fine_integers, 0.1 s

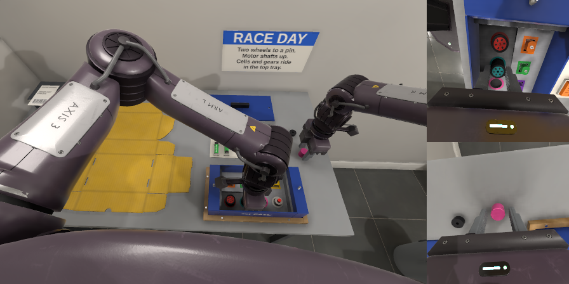R 518 -276 25, 0 0 -100, -100 -9 0, 43. L 316 -74 43, 0 0 -100, 100 8 0, 30. Base. Head 7 57. Camera 126 6 640, 54 7 -84, 12 -99 0
51826,-27646,2467,-23120,21231,13,4342,31621,-7439,4339,-21248,-23112,-19,2966,0,0,0,1208,9939

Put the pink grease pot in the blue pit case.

51828,-27630,2469,-23157,21258,-53,342,31595,-7429,3562,-21245,-23107,-20,0,2,-2,-3,1203,9938
